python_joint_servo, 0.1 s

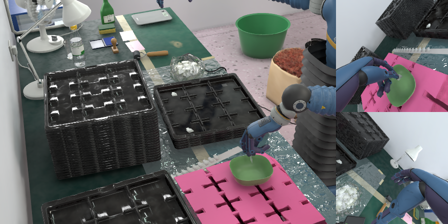R joints 98 56 -56 104 -109 96 -139, 751 -359 1124, 0 0 -100, 100 0 0, 116, tips 15 -27 139, 23 111 142, 6 111 142, -11 112 137. L joints 111 73 -94 92 92 -61 2, 781 575 944, -1 0 -100, -96 29 0, 0, tips 24 -60 141, 22 -71 142, 5 -24 101, -8 -21 90. Torso joints 230. Camera 1357 1659 1919, -21 -81 -55, -95 29 -6
right.servo_j([1.716, 0.973, -0.981, 1.808, -1.910, 1.672, -2.432])
right.gripper.move(0.116)
right.move_thumb(0.015, -0.027, 0.139)
right.move_index(0.023, 0.111, 0.142)
right.move_middle(0.006, 0.111, 0.142)
right.move_ring(-0.011, 0.112, 0.137)
left.servo_j([1.935, 1.278, -1.638, 1.603, 1.611, -1.057, 0.041])
left.gripper.move(0.000)
left.move_thumb(0.024, -0.060, 0.141)
left.move_index(0.022, -0.071, 0.142)
left.move_middle(0.005, -0.024, 0.101)
left.move_ring(-0.008, -0.021, 0.090)
torso.move(0.230)

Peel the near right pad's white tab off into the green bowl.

left.servo_j([1.900, 1.283, -1.640, 1.567, 1.621, -1.023, -0.010])
left.gripper.move(0.001)
left.move_thumb(0.025, -0.064, 0.139)
left.move_index(0.022, -0.065, 0.141)
left.move_middle(0.005, -0.024, 0.100)
